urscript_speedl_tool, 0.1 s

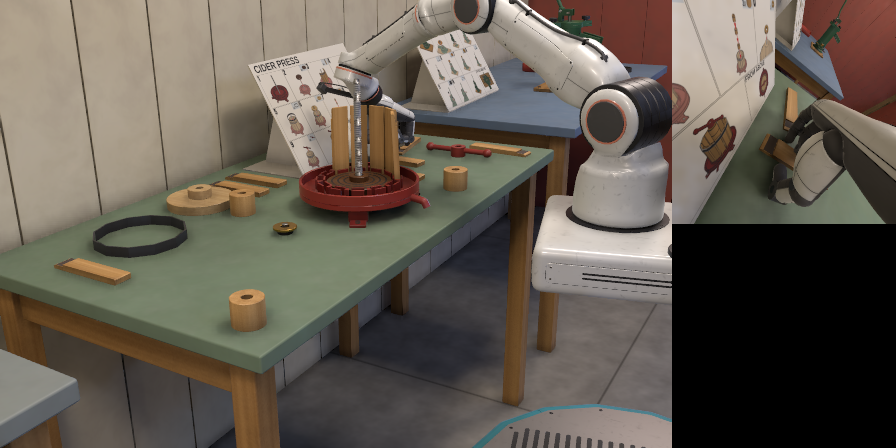R 105 541 1952, 3 100 2, 61 -3 79, 27, tips 23 32 155, 23 100 156, 9 62 105, -14 58 93, -30 56 85. Base. Camera 1302, -1 34 94, 100 3 0

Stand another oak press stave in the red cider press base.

speedl(in_tool([0.000, -0.002, 0.025, 0.00, 0.00, 0.00]), a=5)
rq_move(204)
set_thumb([0.000, 0.000, 0.000])
set_index([0.000, 0.000, 0.000])
set_middle([0.000, 0.000, 0.000])
set_ring([0.000, 0.000, 0.000])
set_little([0.000, 0.000, 0.000])
set_base([0.000, 0.000, 0.00])
